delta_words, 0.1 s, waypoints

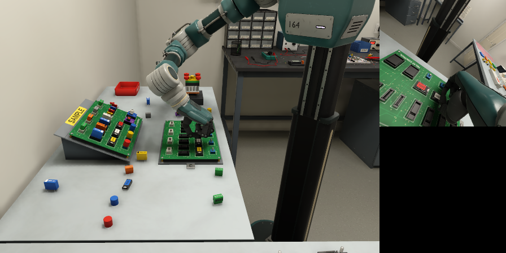R 32 423 781, 0 100 0, 100 0 -1, 0, tips 18 41 105, 19 52 106, 7 44 65, -10 42 58, -22 42 52. Base. Camera 456, 0 44 90, 100 -1 0

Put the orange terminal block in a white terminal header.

R right 1 up 23 tipaway 0 open 16t499484502i497517502m500500509r500499504l501497506 B500500500
